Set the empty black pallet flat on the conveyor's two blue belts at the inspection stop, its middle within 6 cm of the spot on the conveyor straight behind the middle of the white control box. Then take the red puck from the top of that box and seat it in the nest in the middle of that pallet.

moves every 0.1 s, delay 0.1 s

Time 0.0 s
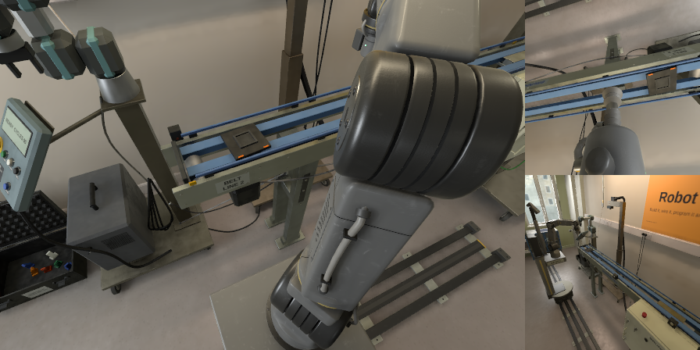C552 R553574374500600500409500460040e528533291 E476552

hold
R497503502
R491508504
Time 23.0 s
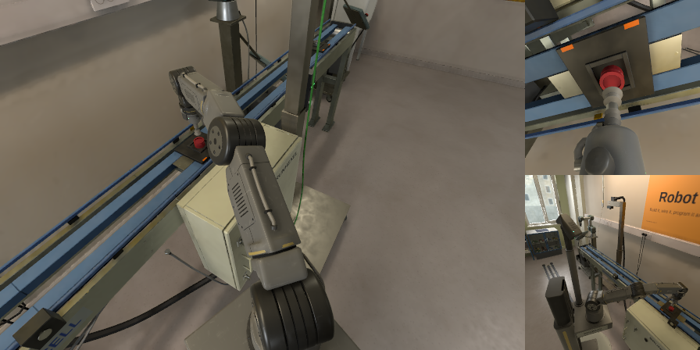C547 R443638428500600500441500419040e486585354 E462548

R513468473e522457480
R511474475e518465480
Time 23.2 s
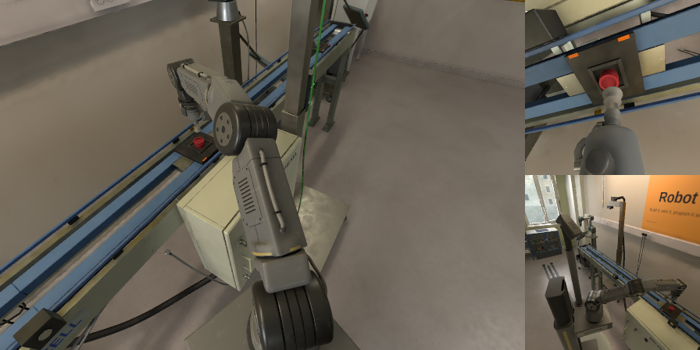C547 R445630423500600500441500419040e491575350 E462548

R508482481
R506489488
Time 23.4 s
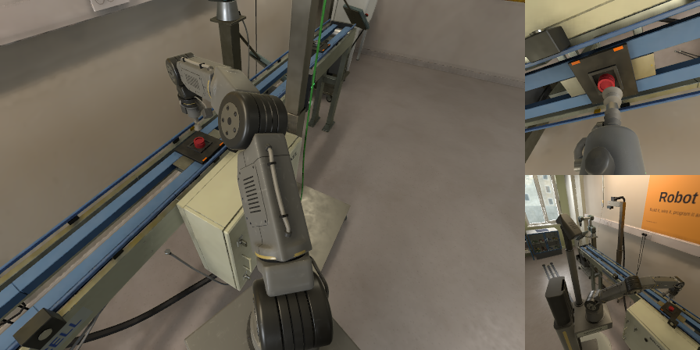C547 R448625417500600500441500419040e495567346 E462548

R503495494
hold
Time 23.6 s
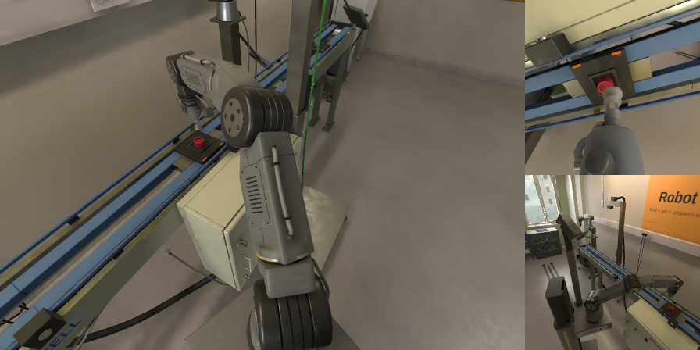C547 R449623415500600500441500419040e497563343 E462548

hold
hold
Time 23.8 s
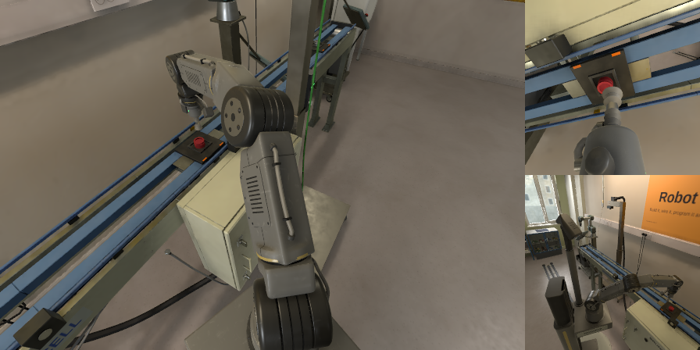C547 R449623415500600500441500419040e497563343 E462548

hold
hold
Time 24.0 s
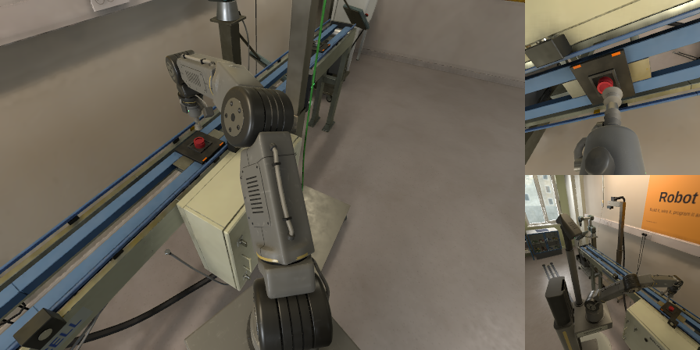C547 R449623415500600500441500419040e497563343 E462548

hold
hold
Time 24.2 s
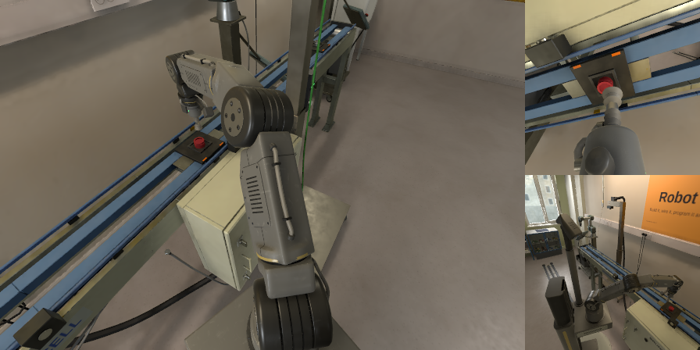C547 R449623415500600500441500419040e497563343 E462548

hold
hold
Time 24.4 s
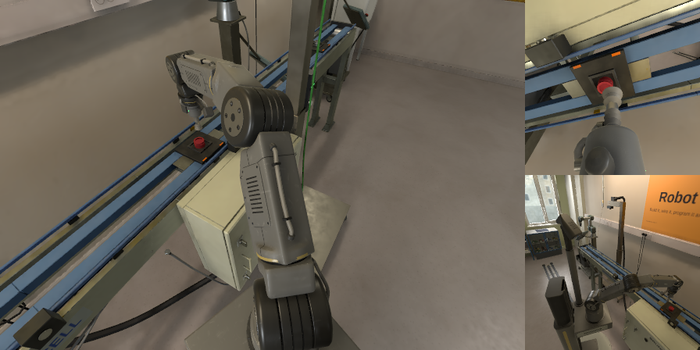C547 R449623415500600500441500419040e497563343 E462548

done
